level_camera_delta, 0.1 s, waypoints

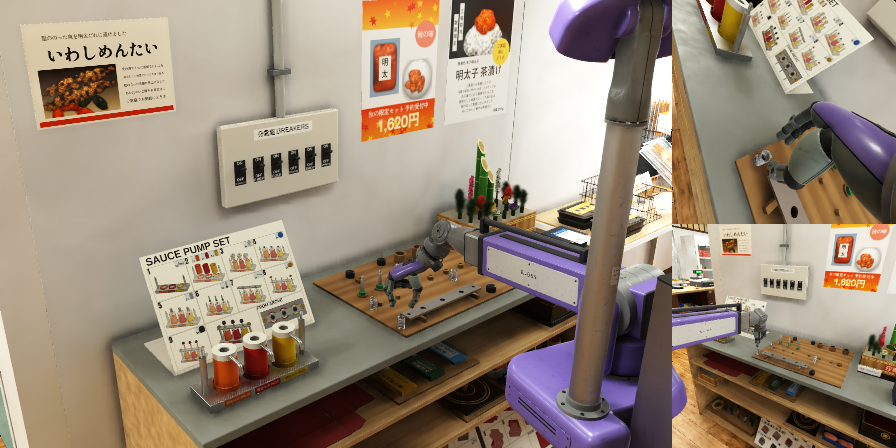R 173 838 1592, 0 100 0, -96 0 26, 35, tips 15 22 122, 24 72 123, 6 72 123, -9 31 79, -19 32 70. Base. Camera 925, 0 36 93, 100 0 0

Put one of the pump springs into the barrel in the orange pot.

R500523499500500500501t500500500i500500500m500500500r500500499l501500500 B499500500
